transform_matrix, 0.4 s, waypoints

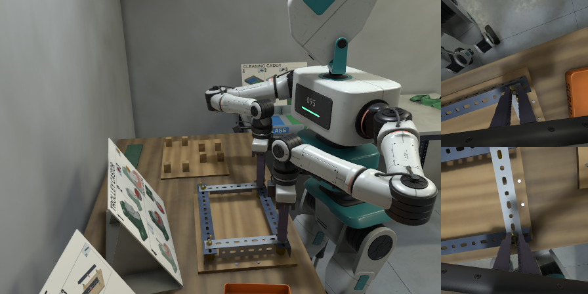R 277 -73 76, 0 1 -100, -53 -85 0, 14. L 351 218 77, 0 0 -100, 43 90 0, 14. Base. Camera 797 987 728, -30 -86 -41, -94 34 -2
right matrix: 0.845 -0.534 -0.002 0.277 -0.534 -0.845 0.006 -0.073 -0.005 -0.004 -1.000 0.076; gripper: 0.014
left matrix: -0.900 0.435 0.004 0.351 0.435 0.900 -0.005 0.218 -0.005 -0.003 -1.000 0.077; gripper: 0.014
base: 0.000 0.000 0.000

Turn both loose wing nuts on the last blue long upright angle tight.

right matrix: 0.457 -0.890 -0.006 0.278 -0.890 -0.457 0.001 -0.073 -0.004 0.005 -1.000 0.077; gripper: 0.043
left matrix: -0.553 0.833 0.001 0.351 0.833 0.553 -0.007 0.218 -0.006 -0.003 -1.000 0.076; gripper: 0.043
